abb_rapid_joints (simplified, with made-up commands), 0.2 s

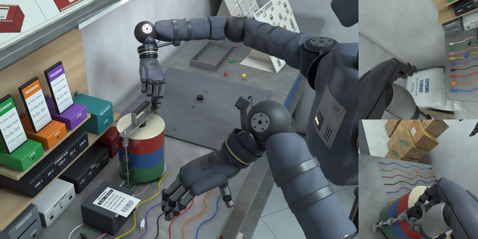R joints 83 60 -82 70 128 -89 -96, 535 -346 228, 8 11 -99, -24 97 9, 11, tips 15 29 124, 16 65 125, 7 43 68, -10 40 60, -21 40 54. L joints 75 61 -42 124 71 -102 50, 475 270 374, 0 0 -100, -100 0 0, 96, tips 15 12 123, 21 -106 124, 4 -106 125, -13 -107 122, -28 -104 102. Torso joints 786. Base. Camera 575 861 973, -8 -82 -56, -100 8 2
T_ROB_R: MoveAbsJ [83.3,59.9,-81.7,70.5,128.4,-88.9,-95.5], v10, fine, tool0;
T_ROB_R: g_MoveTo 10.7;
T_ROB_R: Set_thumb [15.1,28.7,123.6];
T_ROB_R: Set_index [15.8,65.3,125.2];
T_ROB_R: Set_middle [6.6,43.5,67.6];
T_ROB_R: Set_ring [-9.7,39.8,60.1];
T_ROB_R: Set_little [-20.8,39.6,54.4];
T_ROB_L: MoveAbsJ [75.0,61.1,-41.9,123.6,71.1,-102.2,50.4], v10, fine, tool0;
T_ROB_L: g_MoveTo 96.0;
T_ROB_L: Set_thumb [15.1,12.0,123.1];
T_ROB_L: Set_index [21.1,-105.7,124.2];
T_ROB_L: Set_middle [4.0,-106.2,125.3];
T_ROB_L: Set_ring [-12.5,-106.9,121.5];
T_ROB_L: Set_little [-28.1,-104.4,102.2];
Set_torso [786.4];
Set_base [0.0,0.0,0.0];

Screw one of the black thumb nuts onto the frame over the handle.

T_ROB_R: MoveAbsJ [80.8,68.5,-80.5,81.8,127.2,-71.2,-72.9], v300, fine, tool0;
T_ROB_R: g_MoveTo 0.0;
T_ROB_R: Set_thumb [16.3,41.5,120.2];
T_ROB_R: Set_index [17.3,51.6,121.4];
T_ROB_R: Set_middle [6.6,43.5,64.6];
T_ROB_R: Set_ring [-9.7,40.8,57.1];
T_ROB_R: Set_little [-20.8,39.6,52.4];
T_ROB_L: MoveAbsJ [75.1,61.0,-41.9,123.6,71.1,-102.3,50.4], v10, fine, tool0;
